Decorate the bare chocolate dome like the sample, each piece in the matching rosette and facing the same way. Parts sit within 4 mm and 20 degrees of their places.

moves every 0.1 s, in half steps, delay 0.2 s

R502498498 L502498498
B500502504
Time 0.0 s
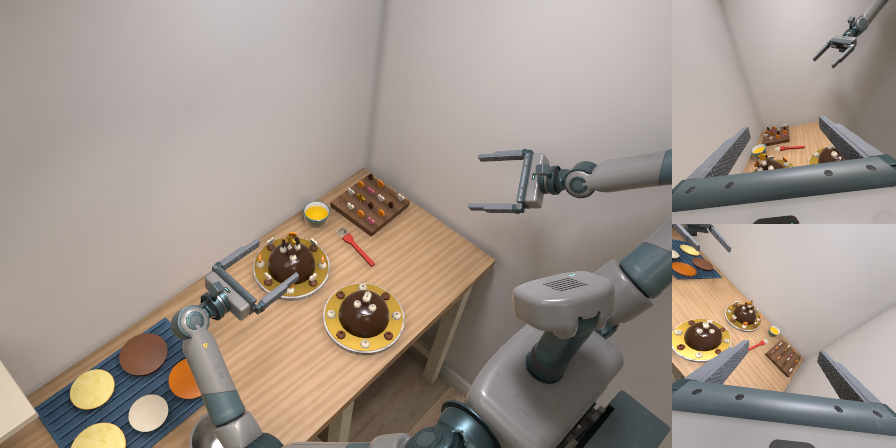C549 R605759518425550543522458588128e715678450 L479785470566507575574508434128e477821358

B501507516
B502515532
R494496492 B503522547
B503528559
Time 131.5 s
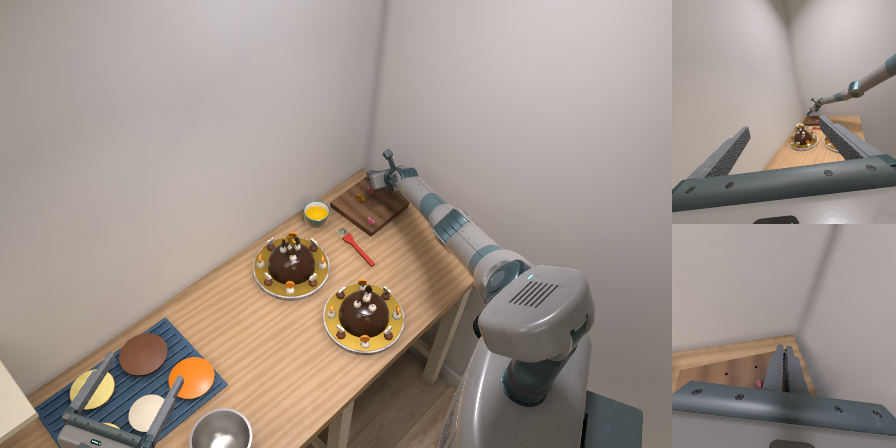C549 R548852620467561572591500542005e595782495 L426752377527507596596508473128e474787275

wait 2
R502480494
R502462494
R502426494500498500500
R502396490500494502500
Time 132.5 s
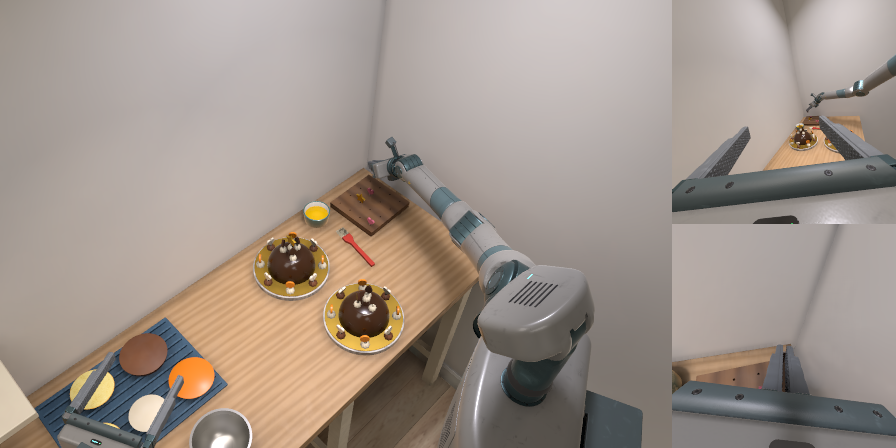C549 R549839619466562571590500544005e607783494 L426752377527507596596508473128e474787275

R490422378502448502500
R492434370502446504500
R492448364502446504500
R493454362502444504500
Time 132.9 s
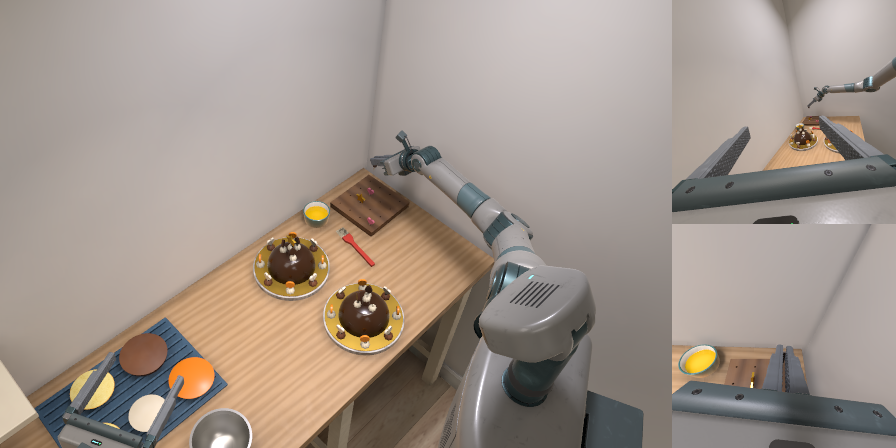C549 R548822604449560561577499564005e628781492 L426752377527507596596508473128e474787275

R493462360502446504500e580494466
R495468360500446504500e566502463
R495474358500446504500
R495476358500446504500
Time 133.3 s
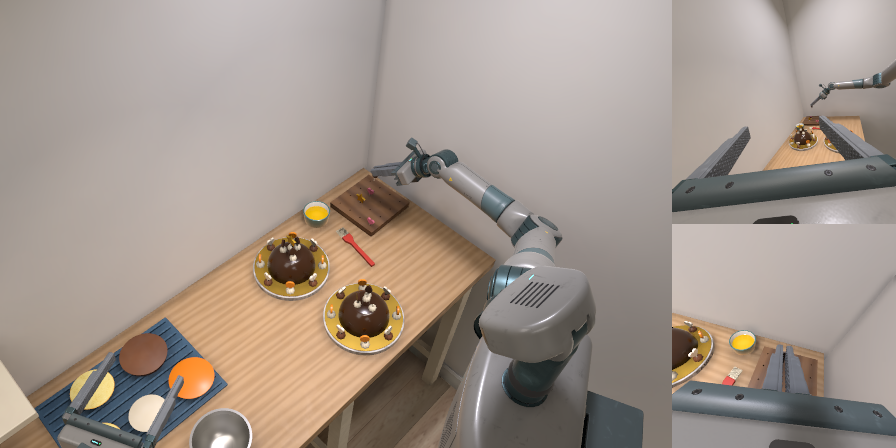C549 R547816583433559545556500583005e645778487 L426752377527507596596508473128e474787275

R495478358502444504500
R497482356500444504500
R497484358500446504500
R497488356500446506500
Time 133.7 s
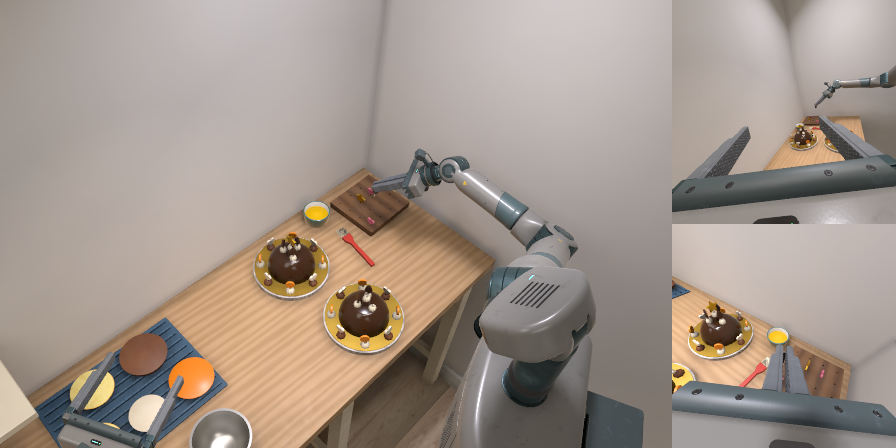C549 R546813562423558525531500595005e654779481 L426752377527507596596508473128e474787275

R495490358500446506500
R497492356500446506500
R497494358500446504500
R497496356498446504500
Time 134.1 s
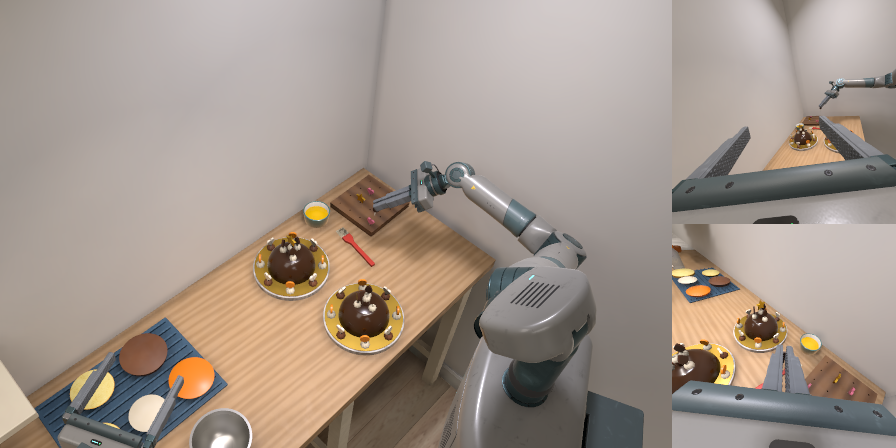C549 R546812543418557506507500600005e658781476 L426752377527507596596508473128e474787275

R497500358498446504500
R497502358498446504500
R497506358498446504500
R499510358498446504500
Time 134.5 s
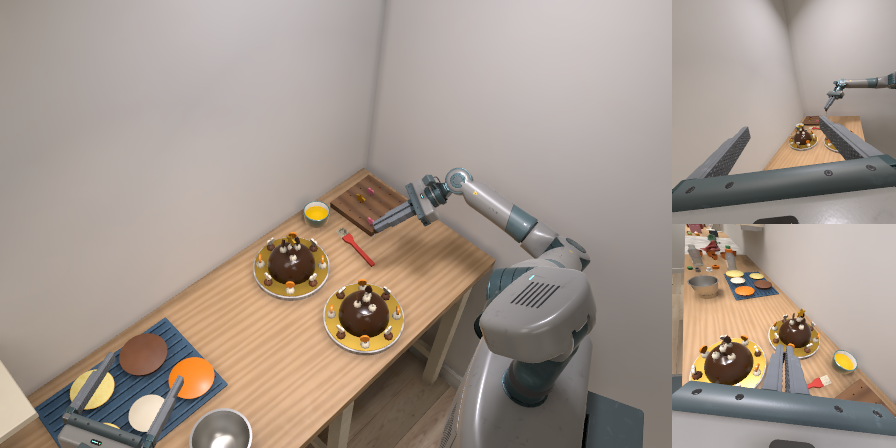C549 R545811522419556483479500598005e660782474 L426752377527507596596508473128e474787275

R499514358498446504500
R499520360498446504500
R499532362498450504500
R500544370498456502500
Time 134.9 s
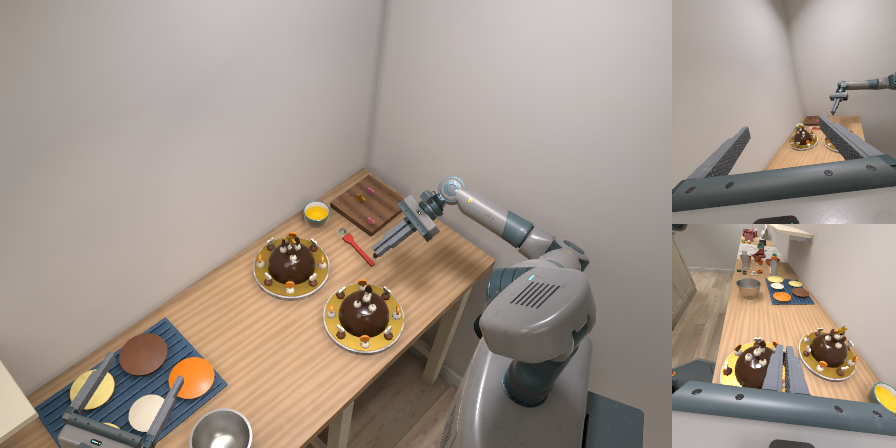C549 R544814497427554457449500586005e660784473 L426752377527507596596508473128e474787275

R501556392498468502500
R500560418498478500500
R500554448
R501542470500494500500
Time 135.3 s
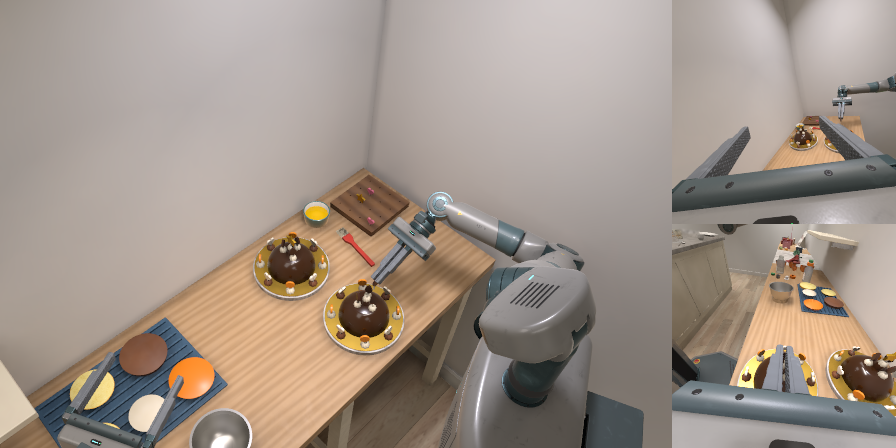C549 R544821479438552442431500573005e658786472 L426752377527507596596508473128e474787275

R501526486
hold
hold
hold
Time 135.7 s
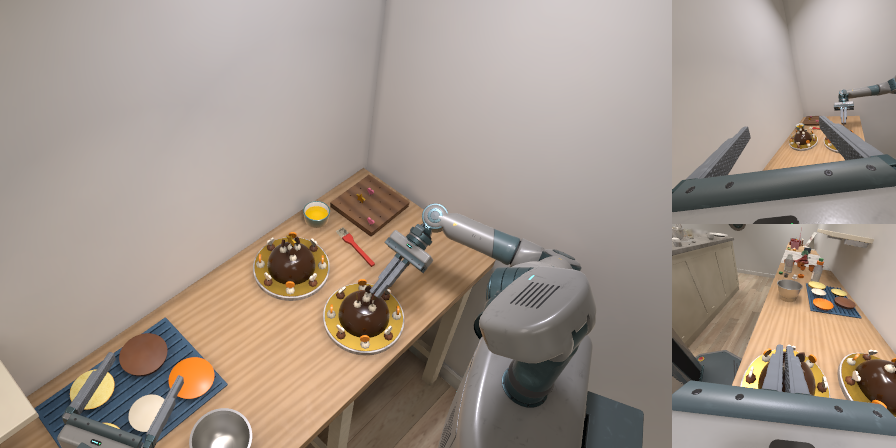C549 R544827474440552439429500570005e657790470 L426752377527507596596508473128e474787275

hold
hold
hold
R502498500
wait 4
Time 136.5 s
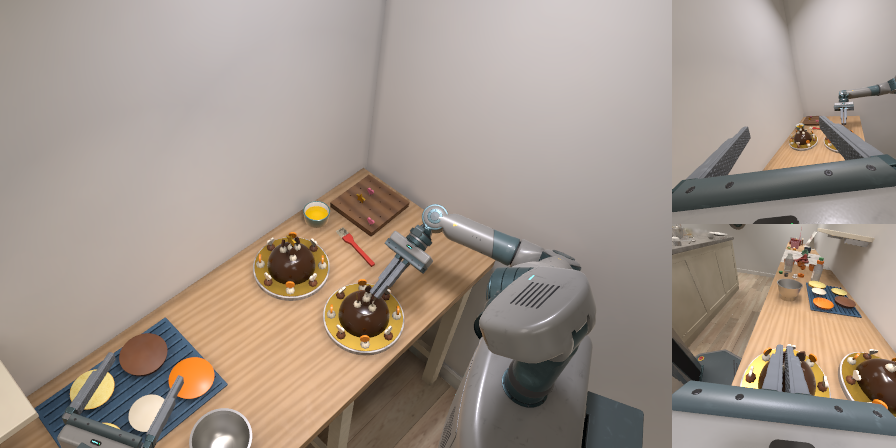C549 R544828474440552439429500570005e657790470 L426752377527507596596508473128e474787275

R502500498
R502506498
R502510498
R502514498
R502514498
R502514498
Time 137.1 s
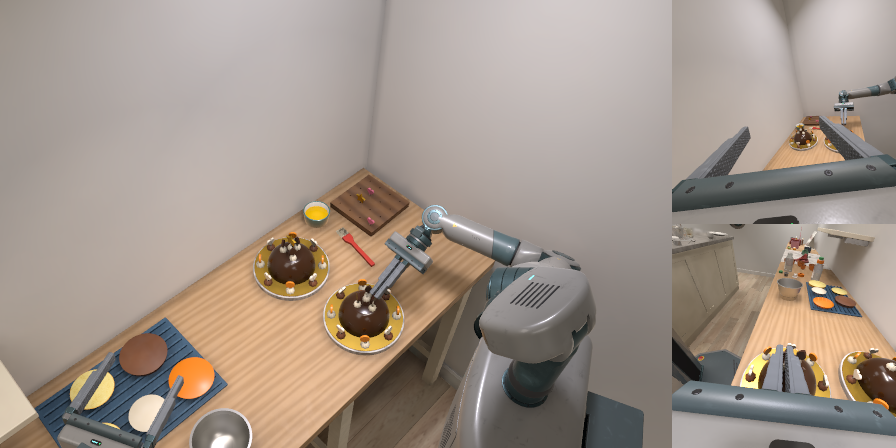C549 R544829474440552439429500570005e657790470 L426752377527507596596508473128e474787275

R502514498
R502514498
R502512498
R502508498
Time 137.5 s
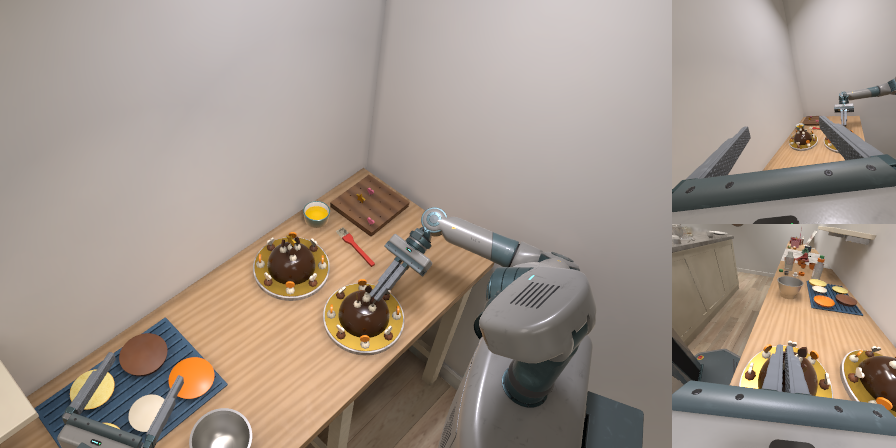C549 R544831474440552439429500570005e656791469 L426752377527507596596508473128e474787275

hold
hold
hold
R502498498500500500510
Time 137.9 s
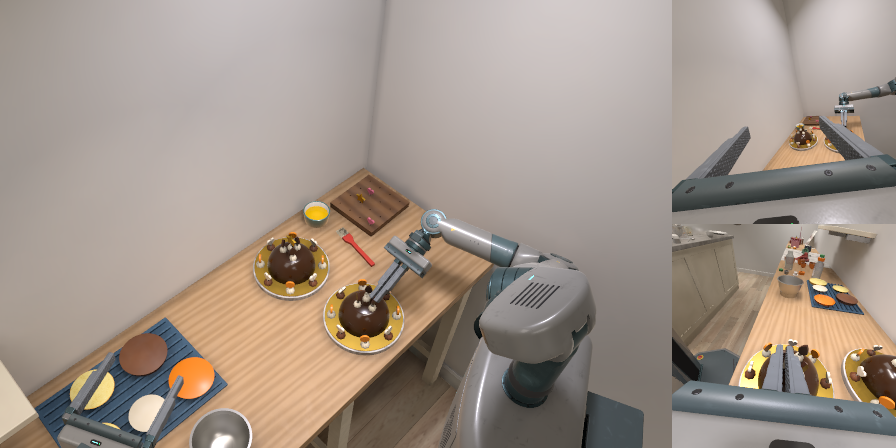C549 R544833474440552439429500570005e656792469 L426752377527507596596508473128e474787275

R502498498500498500508
hold
R502490500
R506476504
R513450513500504500500
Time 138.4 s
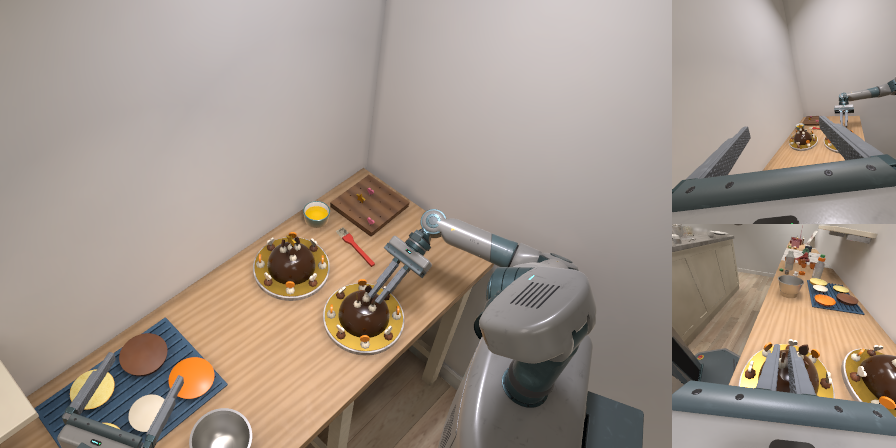C549 R544833474440552439429500570015e656792469 L426752377527507596596508473128e474787275

R521422525502508500507e524472509
R522408547502518498500
R521408571502530498500
R514424593502540498500
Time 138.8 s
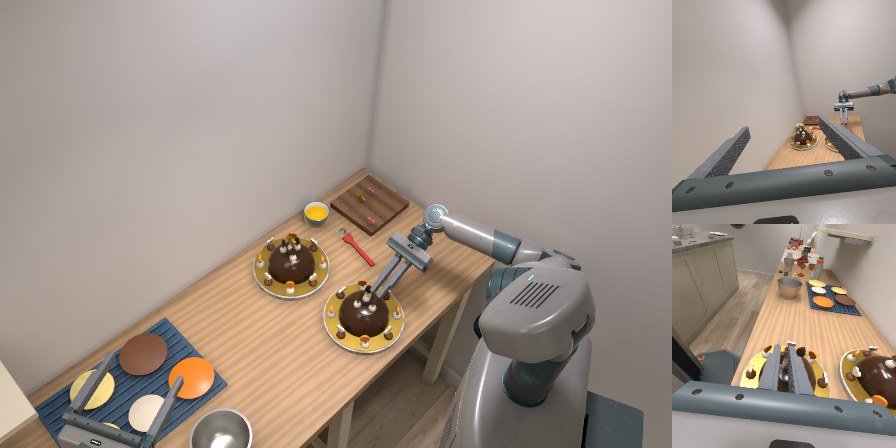C549 R545827476440552440429500571015e658789470 L426752377527507596596508473128e474787275

R507446610502546498500
R502470620502550496500
R498488624502550496500
R496500626502552496500
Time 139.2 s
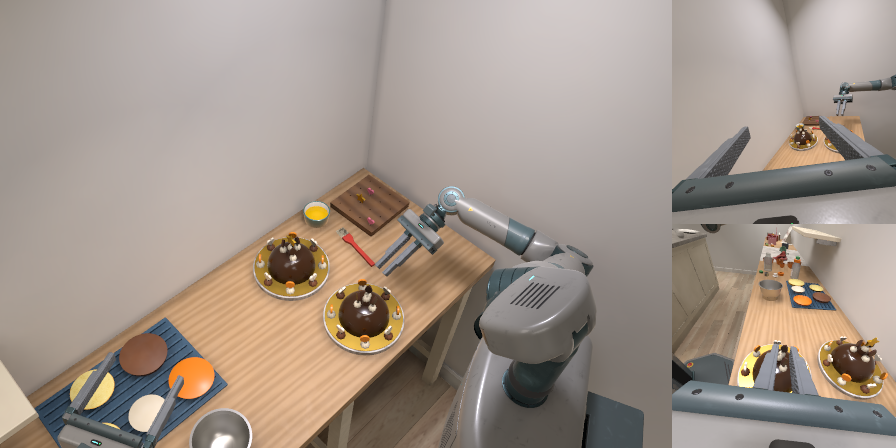C549 R548815489431554452443500582020e663785470 L426752377527507596596508473128e473787275

R494510626502552496500
R494516626502552496500
R494520624502552496500
R494524622502552496500
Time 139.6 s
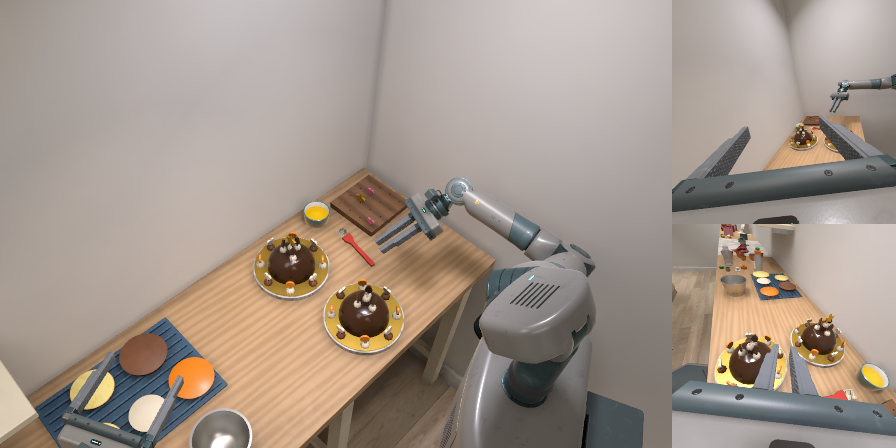C549 R547814508422556472467501594020e663784470 L426752377527507596596508473128e473787275

R494528622502552496500
R494530622502552494500
R494532622502552494500
R494534620502552494500
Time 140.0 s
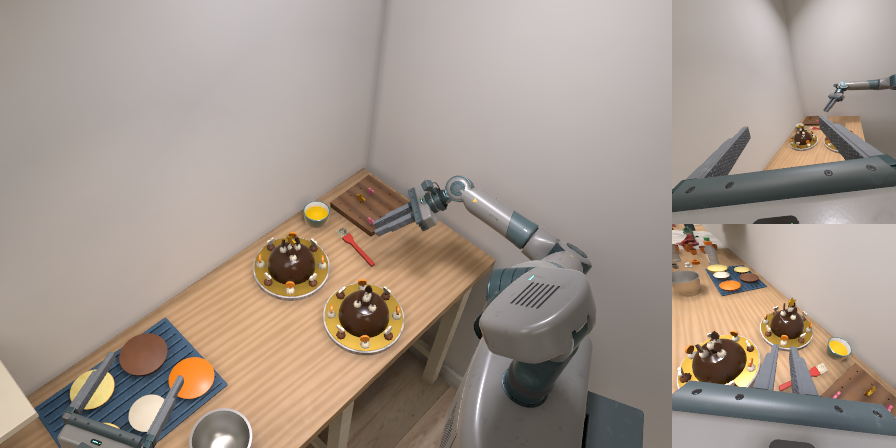C549 R546818528419558494493501600020e661785471 L426752377527507596596508473128e473787275

R494536620502552496500
R494538618502552496500
R496540618500552496500e447514525
R498542618500552494500e439518525
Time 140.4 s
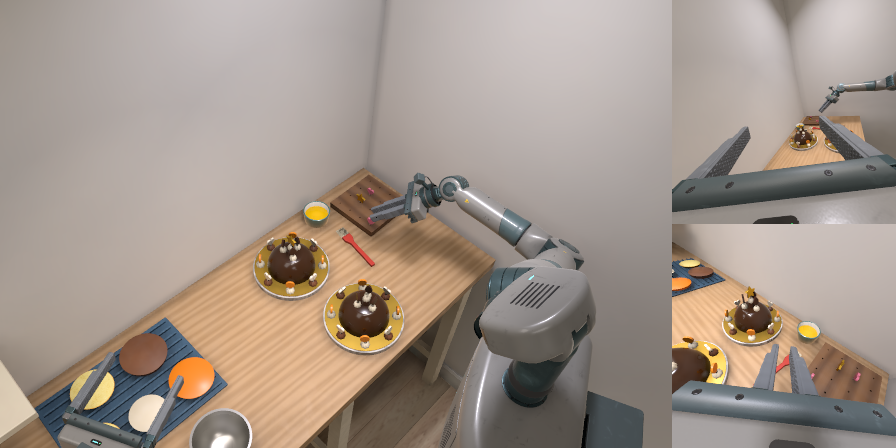C549 R545823545421560513517501599020e657785475 L426752377527507596596508473128e473787275

R498542618498552494500
R498546616498552494500
R497548614498550496500
R497548606500542496500
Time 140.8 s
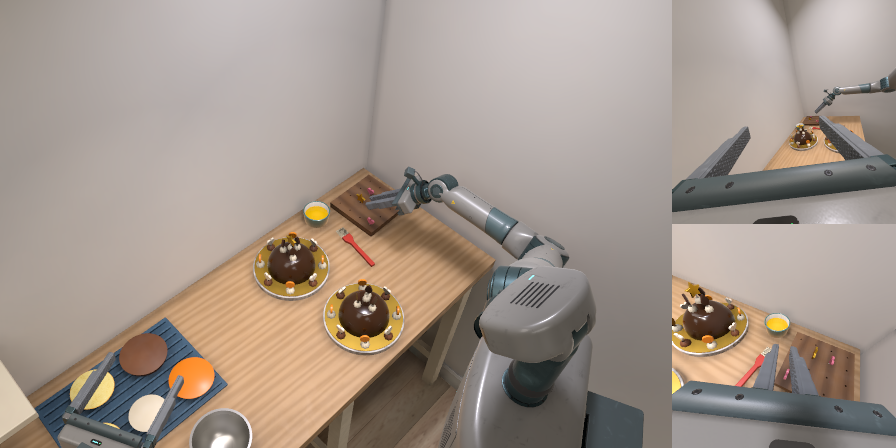C549 R544830563429562533543501590020e649787479 L426752377527507596596508473128e474787275

R496546592500530498500
R495540570500520498500
R496532546
R497520524
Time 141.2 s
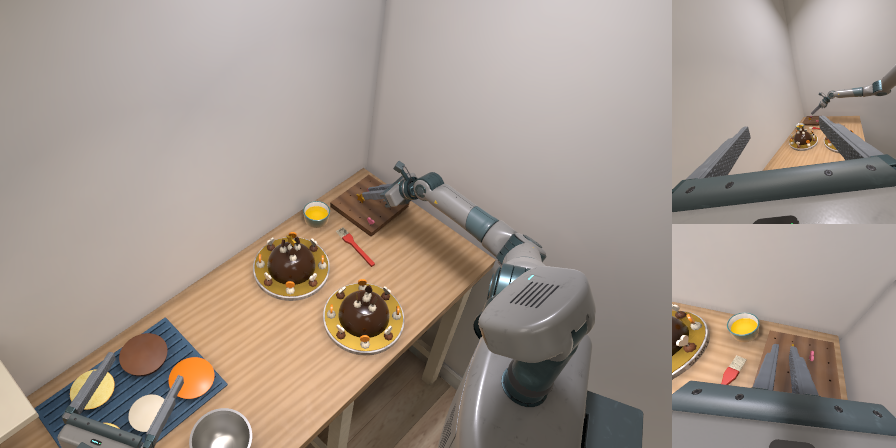C549 R543838583441564550565501576020e636790482 L426752377527507596596508473128e474787275

R498510510
hold
hold
hold
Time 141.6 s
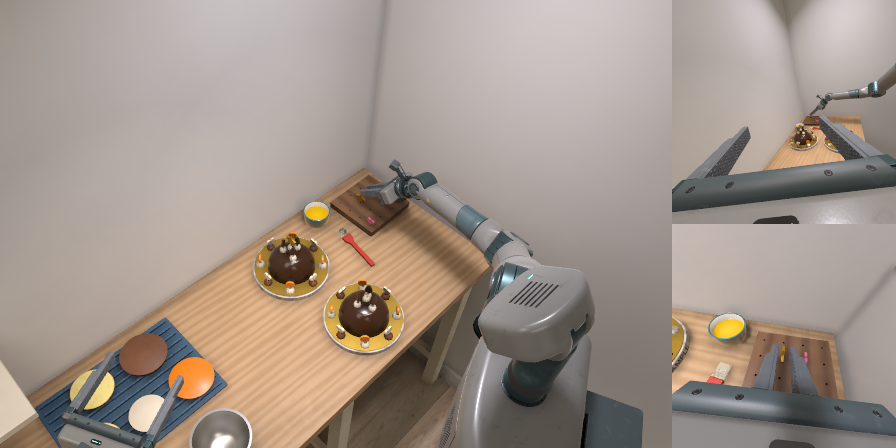C549 R542842589444564552568501573020e630791484 L426752377527507596596508473128e474787275

R500500500
R494512504
R488526511
R483538515
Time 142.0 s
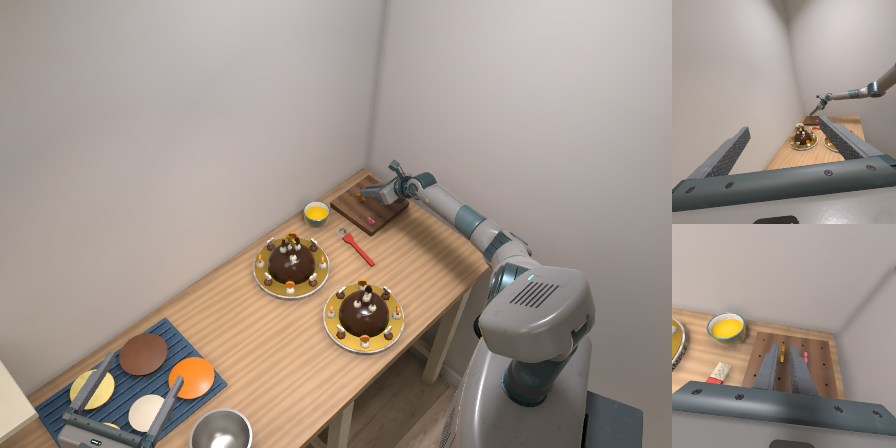C549 R542843590444564552569500573020e629791485 L426752377527507596596508473128e474787275

R481542515502500500494
R483534513
R488524509
R494512504
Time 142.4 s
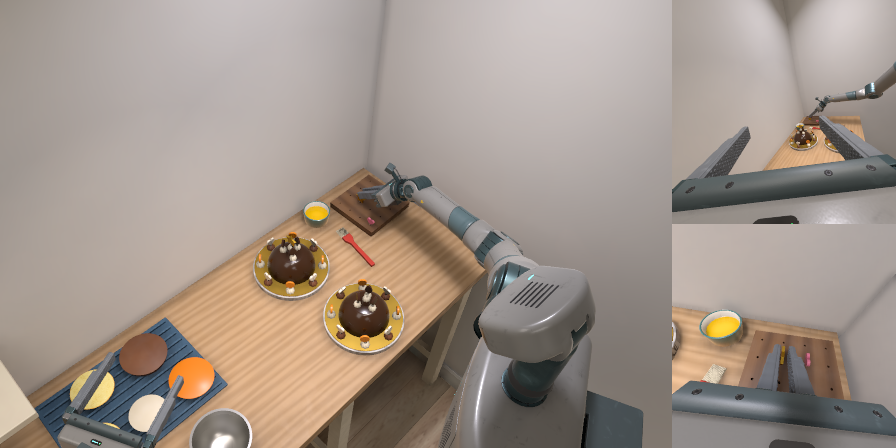C549 R539849592444564552569500573014e624792485 L426752377527507596596508473128e474787275

hold
hold
R500498498500500500492
hold
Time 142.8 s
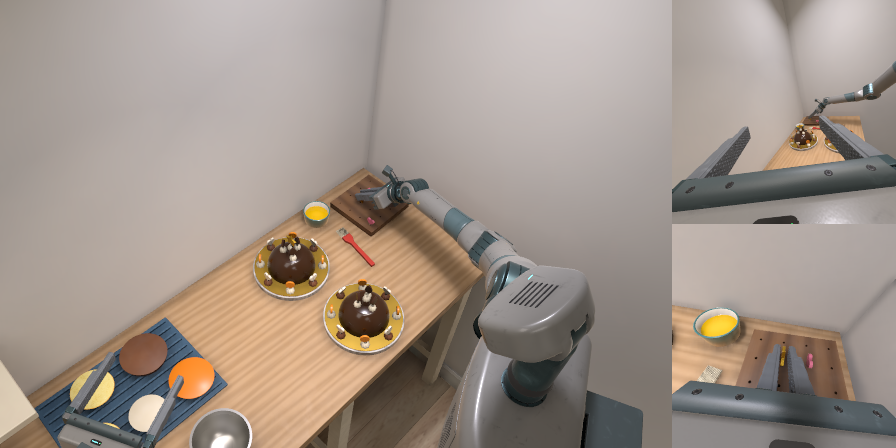C549 R538852593444564553569500573014e620792486 L426752377527507596596508473128e474787275

hold
hold
hold
hold
R502482496
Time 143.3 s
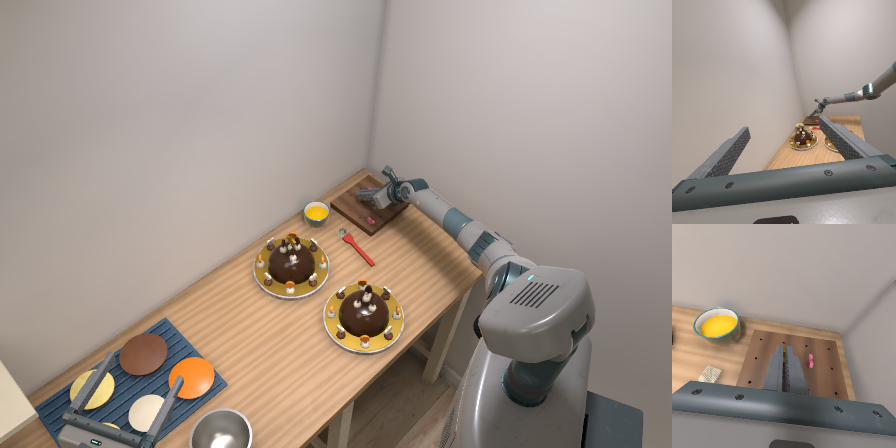C549 R538852593444564553569500573005e619792486 L426752377527507596596508473128e474787275

R502464496
R502428496500498500500
R502398490500492500500e535470516
R498382468500482500500
R495382442500470500500
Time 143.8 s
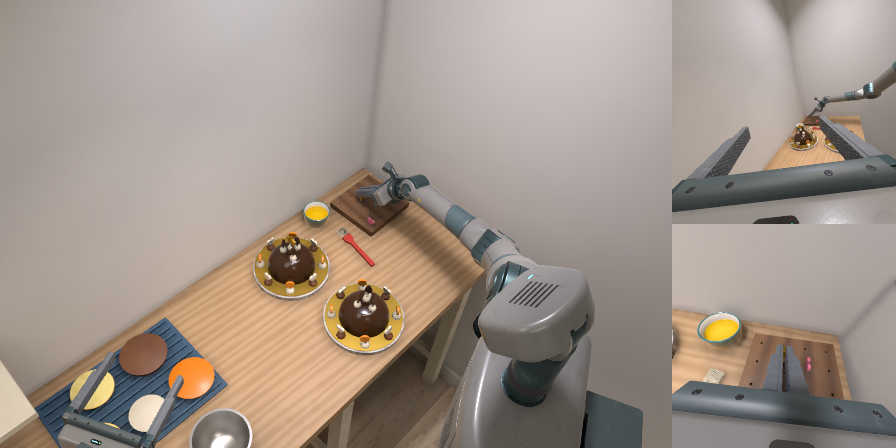C549 R538846593444564553568500573005e621791486 L426752377527507596596508473128e474787275

R492396414500458500500
R491414392500452500500
R490430376500448500500e566474493
R492444368500446500500
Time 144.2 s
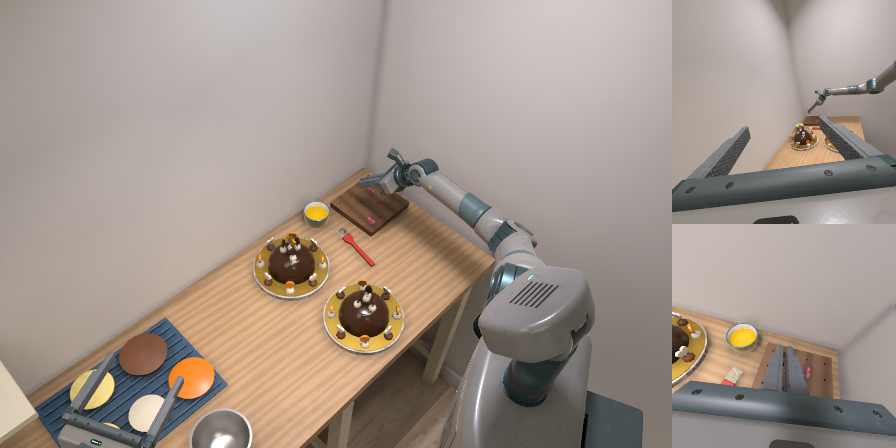C549 R538831587438564546559500581005e631785488 L426752377527507596596508473128e474787275

R493452362500446500500
R495460360498446502500
R497464358498446502500
R497468358498446502500
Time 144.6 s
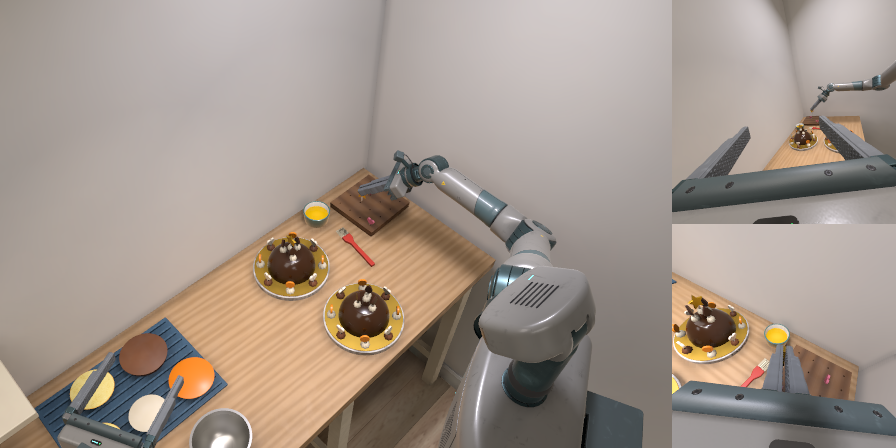C549 R536821566428564525532499595005e642781487 L426752377527507596596508473128e474787275

R499470358500446500500
R499472358500446500500e521500487
R501474358500444500500
R501478356498444502500
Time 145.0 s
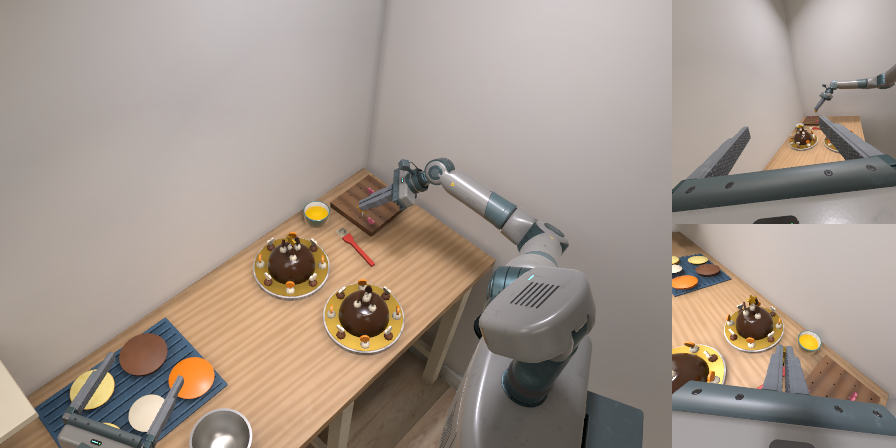C549 R536816545424565504505499600005e649780484 L426752377527507596596508473128e474787275

R503480356498446502500
R505484356498446502500
R507486355498446500500
R507490355500446500500
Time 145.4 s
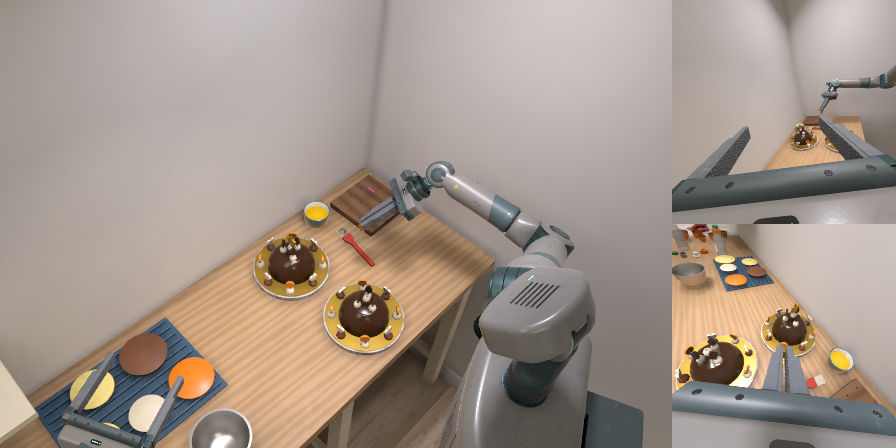C549 R536813523426564483477500597005e652780482 L426752377527507596596508473128e474787275

R509494355500446500500
R509500357500446500500
R509510359498448500500
R510524365498452500500
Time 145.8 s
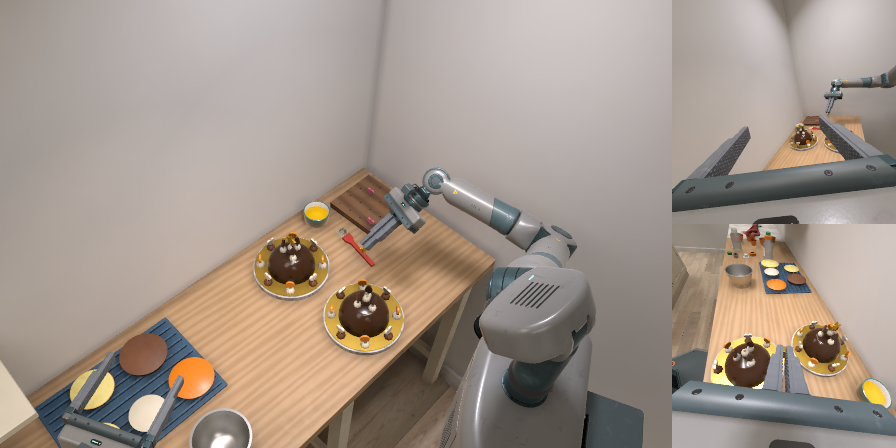C549 R537812505432565466454499589005e653780481 L426752377527507596596508473128e474787275

R511538387498462500500
R510548413498474500500
R507546444
R504538468
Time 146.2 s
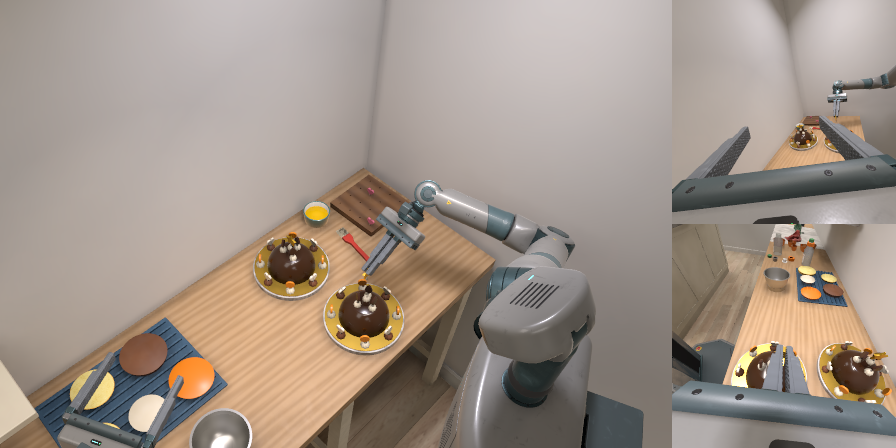C549 R538816483444565448432500573005e652780481 L426752377527507596596508473128e474787275

R503524484
R502512494500498500500
hold
hold
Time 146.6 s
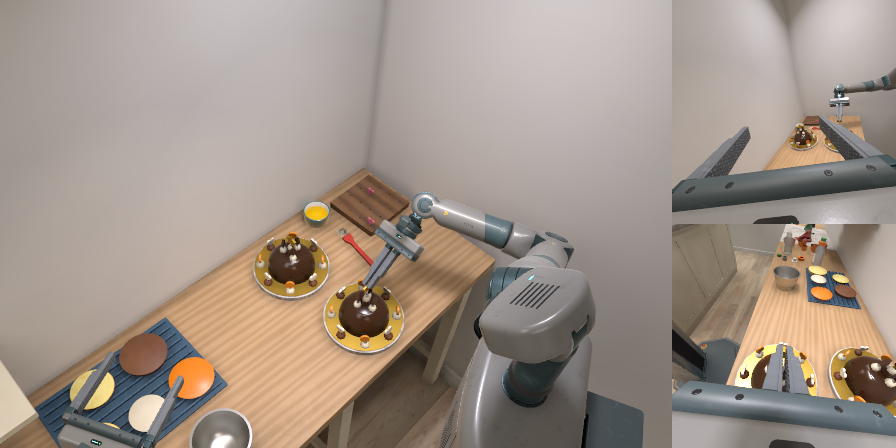C549 R539822477446564445429500570005e652783479 L426752377527507596596508473128e474787275

R502498498
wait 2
R502502498
R502506498
R502512498
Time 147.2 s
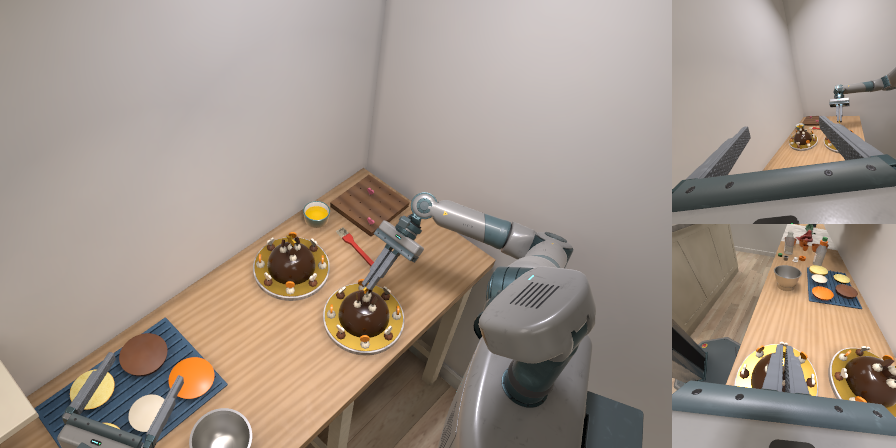C549 R539823477447564445428500570005e652783479 L426752377527507596596508473128e474787275

R502512496
R502514496
R502514496502500502500
R502514498
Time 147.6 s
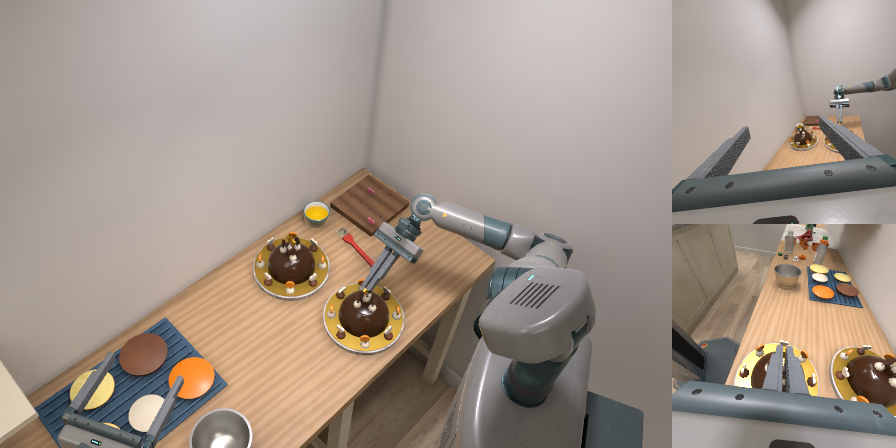C549 R539825477447564445428501570005e652784479 L426752377527507596596508473128e474787275

R502514498
R502512498500500500500
hold
hold
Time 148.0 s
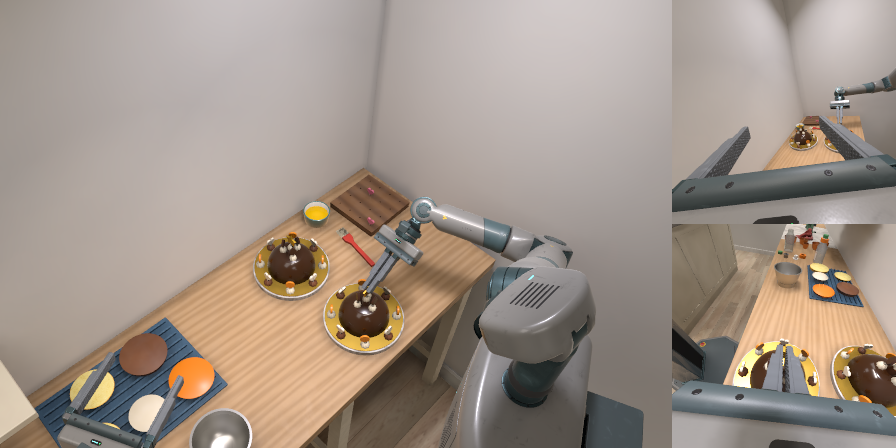C549 R539827477446564445428500570005e652785478 L426752377527507596596508473128e474787275

hold
hold
R500498498500500500509
hold
hold
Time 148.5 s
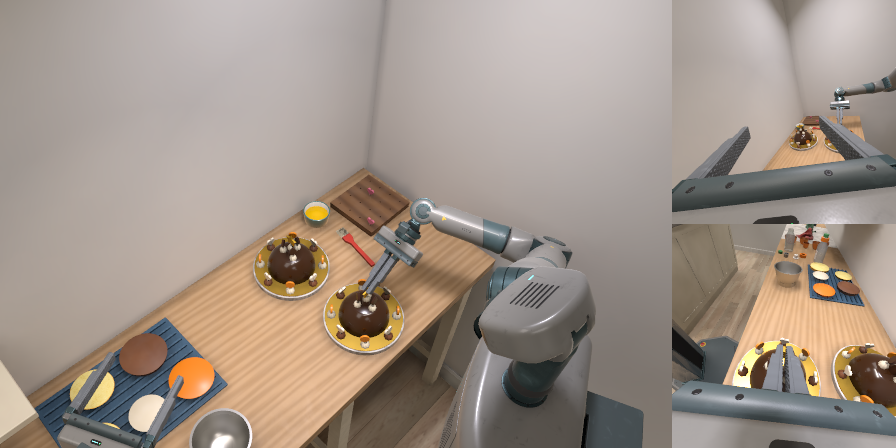C549 R539828477446564445428500570005e652786478 L426752377527507596596508473128e474787275

hold
R504494498
R506480502
R512460505
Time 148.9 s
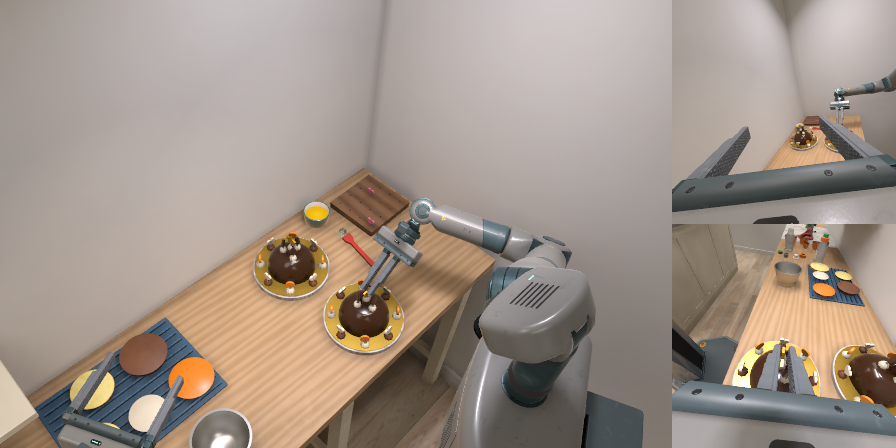C549 R539828477447564445428500570014e652786478 L426752377527507596596508473128e474787275

R526430509
R544410504500500500540
R574410488500500500540e557470481
R597424471500500500540e572484455
